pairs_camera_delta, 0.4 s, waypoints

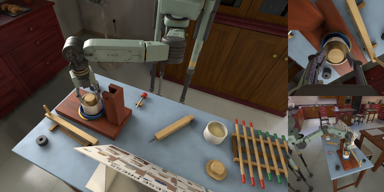R -248 3 768, -3 67 75, -88 34 -34, 62. Base. Camera 1518, 3 -67 -75

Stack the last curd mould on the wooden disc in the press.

position x=+5 y=-18 z=-17 rotation rx=+0.0 ry=-0.3 rz=-0.4
